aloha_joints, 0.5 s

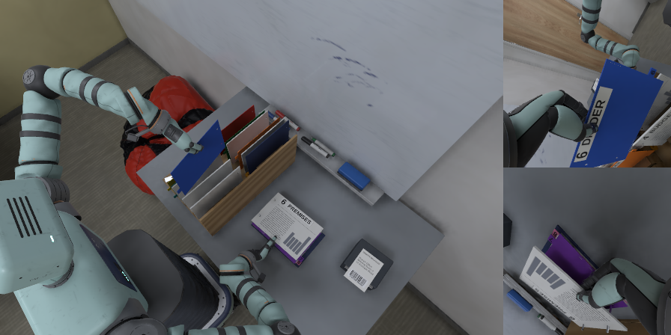R joints 63 54 -105 116 10 -84 -36, 480 -197 812, 100 5 6, 6 3 -100, 0, tips 12 33 104, 18 43 106, 4 45 105. L joints 108 74 -77 121 117 -52 -5, 452 81 1147, 40 -3 -92, -9 99 -6, 0, tips 13 -34 104, 17 -44 104, 4 -43 105. Torso joints 250. Base. Camera 308 -381 1872, 26 37 -89, 73 -68 -8
[1.885, 1.297, -1.346, 2.104, 2.040, -0.912, -0.082, 0.00, 0.013, -0.034, 0.104, 0.017, -0.044, 0.104, 0.004, -0.043, 0.105, 1.092, 0.937, -1.829, 2.019, 0.167, -1.458, -0.632, 0.00, 0.012, 0.033, 0.104, 0.018, 0.043, 0.106, 0.004, 0.045, 0.105, 0.250, 0.000, 0.000, 0.000]

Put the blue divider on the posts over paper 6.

[2.144, 1.037, -1.398, 1.835, 1.848, -0.920, 0.476, 0.00, 0.013, -0.047, 0.098, 0.017, -0.036, 0.101, 0.004, -0.038, 0.102, 1.178, 0.887, -1.864, 2.004, 0.442, -1.502, -0.771, 0.00, 0.018, 0.064, 0.088, 0.015, 0.022, 0.094, 0.004, 0.036, 0.100, 0.251, 0.000, 0.000, 0.000]
